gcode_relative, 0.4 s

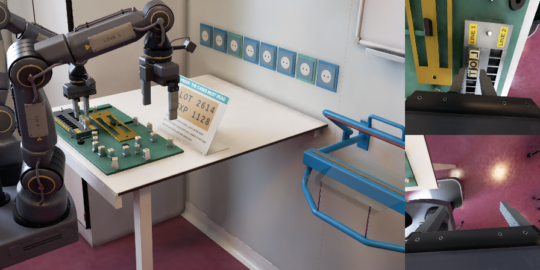R 295 -421 338, 0 0 -100, 0 -100 0, 110. L 392 284 66, 0 0 -100, -100 0 0, 28. Base. Camera -364 -1476 818, 55 73 -41, 80 -60 1

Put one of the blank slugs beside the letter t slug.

T1 G91 G1 X-0.4 Y-0.1 Z0.1
T2 G91 G1 X33.1 Y-18.9 Z17.6 A0.2 B-0.3 C10.0 S28.1
